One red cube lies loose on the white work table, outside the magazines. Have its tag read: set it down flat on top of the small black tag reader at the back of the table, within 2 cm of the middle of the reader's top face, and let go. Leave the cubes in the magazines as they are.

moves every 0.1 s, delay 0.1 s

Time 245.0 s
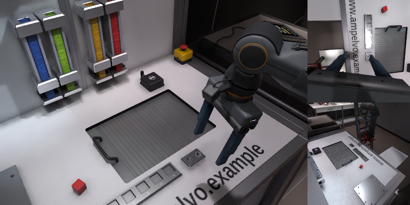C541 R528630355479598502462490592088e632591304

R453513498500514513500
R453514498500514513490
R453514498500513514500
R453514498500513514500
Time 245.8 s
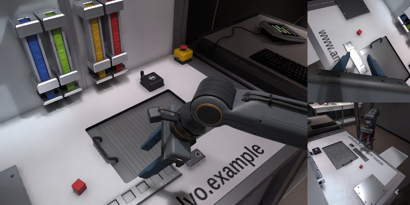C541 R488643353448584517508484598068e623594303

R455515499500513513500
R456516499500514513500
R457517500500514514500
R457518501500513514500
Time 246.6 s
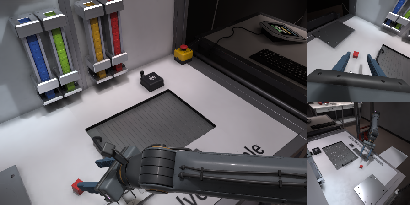C541 R451659354433561542550496586068e602603302

R478520503500508508500
R486517503500504504500
R493512503501501502500
hold
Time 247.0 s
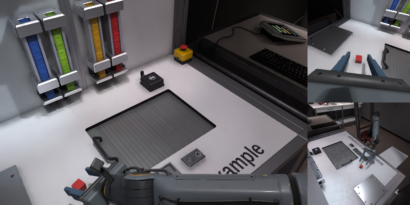C541 R444667355432556547557500582068e595607302

R500501500
hold
hold
R498504502
R496512506500499501500
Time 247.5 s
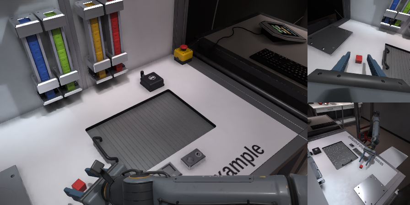C541 R444667355432556547557500582068e594608302

R494518508
R493519507501499501500
R494517504
R496514503
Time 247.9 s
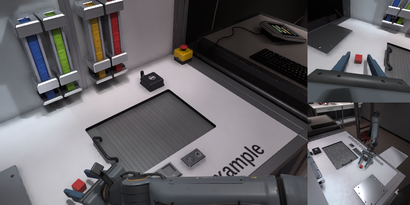C541 R441675358431555547556500583068e591610304

R498507501
hold
R500500500
R500500500500500500460
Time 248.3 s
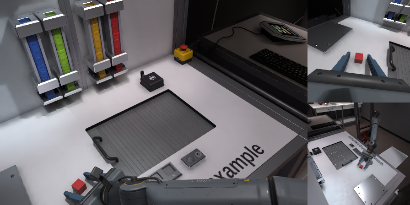C541 R440678359430555547556500583068e590611304

R500500500500500500460
R500500500500500500460
R500500500500500500460
R500500500500500500460
R500500500500500500490
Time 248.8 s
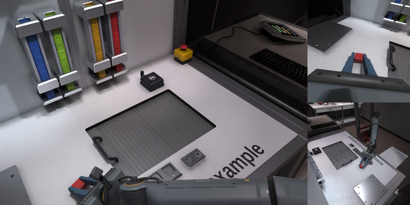C541 R440678359430554547556500583030e590611304

R500500500500500500490
R500500500500500500490
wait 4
R501491502
R503481506
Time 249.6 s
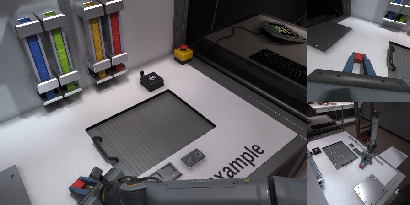C541 R440676359430554547556500583029e590611304

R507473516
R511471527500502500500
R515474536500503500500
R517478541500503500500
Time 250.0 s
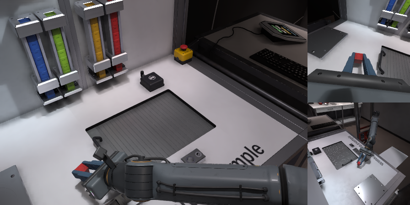C541 R445665370431555548557500582029e594609307

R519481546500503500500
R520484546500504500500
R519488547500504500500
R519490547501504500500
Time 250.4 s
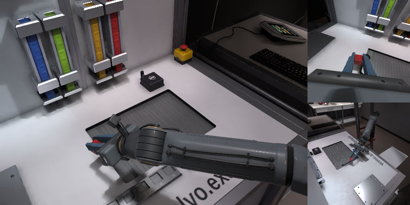C541 R453658390434555551561500579019e598608314

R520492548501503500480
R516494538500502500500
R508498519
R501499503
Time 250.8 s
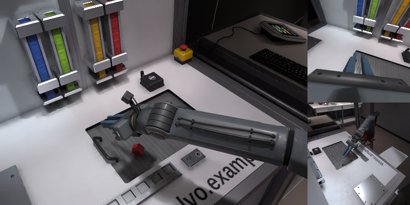C541 R460656406436555553564500577019e599608319

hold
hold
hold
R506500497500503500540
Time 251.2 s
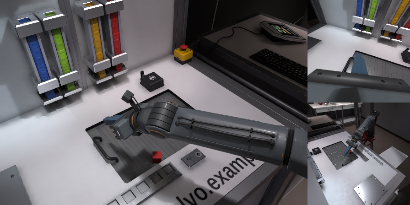C541 R459655405436555553564500577000e599608319

R513501494500508500540
R519502491500512500540
R524504489501514500540
R528502487501517500525
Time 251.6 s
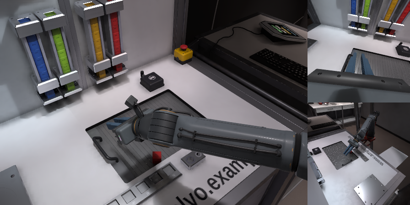C541 R468656402445554563575500566039e603604314

R530502485500519500500
R531503485501519500500
R532504486501519500500
R532506486501519500500
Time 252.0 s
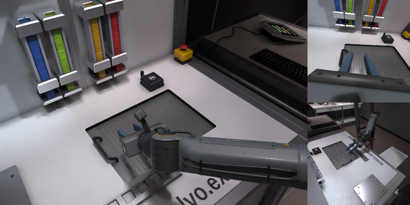C541 R481657396464553577590500543044e606602307

R532507485500519500500
R532509486500519499500
R531512487500519499500
R527515490500518500500
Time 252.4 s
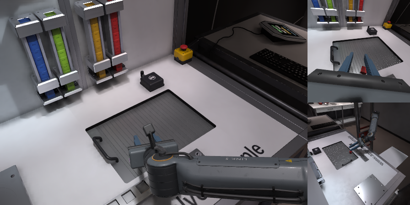C541 R495661390486552584599500516044e605601304

R522517494500515500500
R513517498500511499500
R506515501500507499500
R503509502
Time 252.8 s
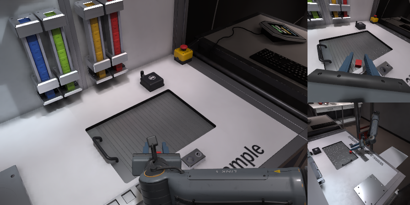C541 R501668388500551586600500499044e600604303

hold
hold
hold
R500509503
R500518506500499500500
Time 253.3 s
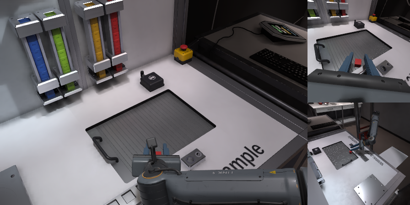C541 R501669389501551586600500499044e600604304

R500522508500498500500
R501520507500498500500
R501517506
R500512504
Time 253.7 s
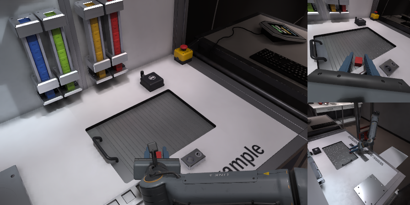C541 R502678392499552586600500501044e598605306

R500506502
hold
hold
R500500500500500500460
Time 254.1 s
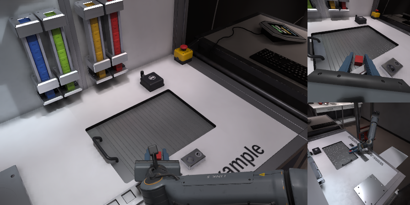C541 R501680393499551586600500501044e598606306

R500500500500500500460
R500500500500500500460
hold
R500500500500500500460
hold
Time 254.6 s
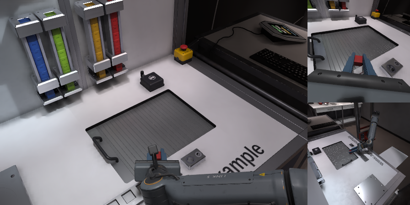C541 R501680393499551586600500501029e598606306

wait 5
R500490501
R500480504500499500500
R500471512500497500500
R498467521500494500500
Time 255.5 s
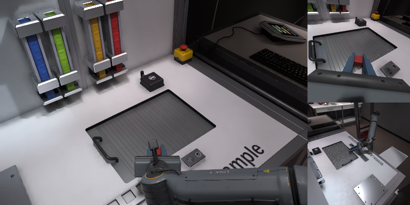C541 R501675394498552586600500502029e599605306

R497467531500492500500
R497471539500491500500
R497476544501490501500
R497479546501490501500
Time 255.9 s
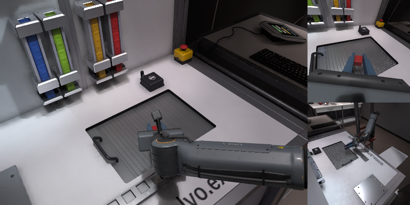C541 R500660411486552584599500516029e606602311

R497484547500491500500
R497487548500491500500
R496489549501490501500
R496492549501490501500
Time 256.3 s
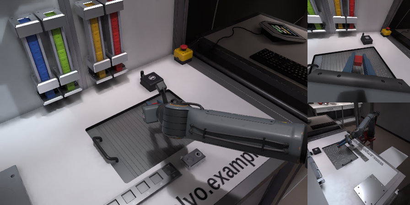C541 R498654433475552582595500530029e606604320

R497495549500491500500
R497495550500491500500
R496497550501491501500
R496499550501491501500
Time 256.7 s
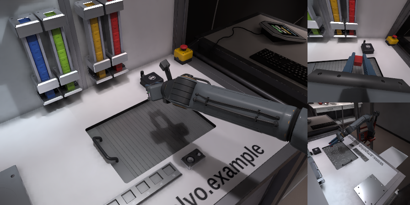C541 R497652455464552577591500542029e604610332

R497501549501491500500
R497503549501490500500
R496505549500490501500
R497508549500491501500
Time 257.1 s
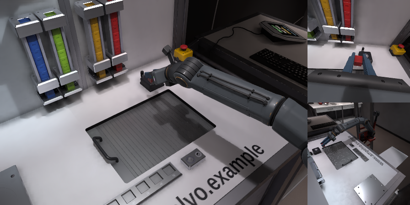C541 R496653476453552571584500555029e601623348

R497510543501493500500
R497511536501494500500
R498511526
R500511517501499501500
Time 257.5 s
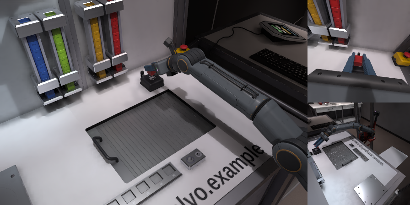C541 R495659493447552567579500562029e596644364

R499505507
hold
R500499500
hold
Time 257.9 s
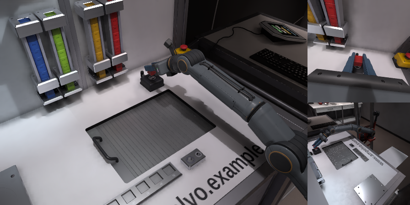C541 R495660494447551567579500562029e596647365

hold
R500502500
R500504501
R500504502
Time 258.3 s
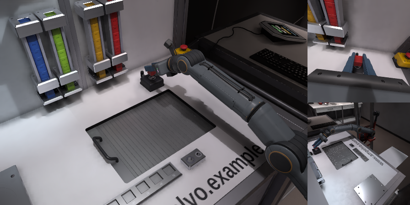C541 R495661495447551567579500562029e596647365

R501504501
R501504501
R501504500
R500506500
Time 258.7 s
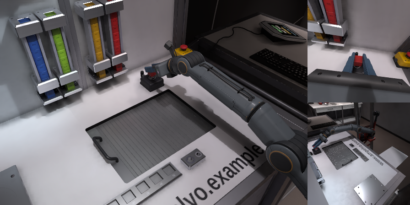C541 R495663495447552567579500562029e596646365

R500503500
R500504501
R500505500
R500505500
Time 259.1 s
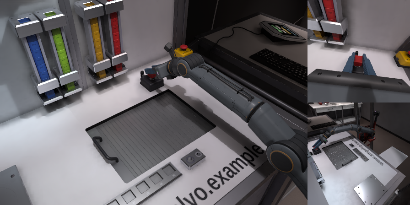C541 R495665495447552567579500562029e596646365

R501503500
R501505500
R500504500
R500503500
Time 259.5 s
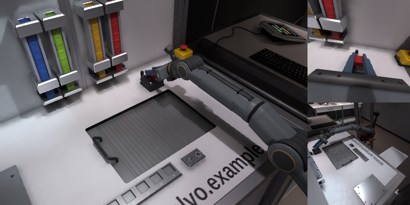C541 R495666495447551567579500562029e597645364

R500500500
hold
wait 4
R500500500500500500527
hold
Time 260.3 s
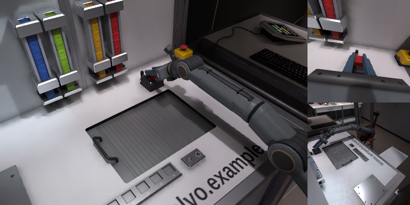C541 R495666495447551567579500562029e597645365

hold
hold
R500499500500500500518
R501495498
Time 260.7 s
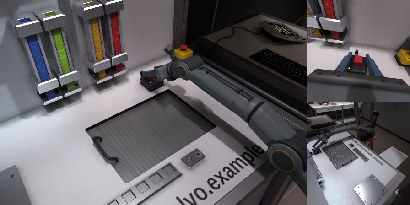C541 R495667495447551567579500562066e597645365

R503488496500500500518
R506478492
R509473488500500500518
R513468484
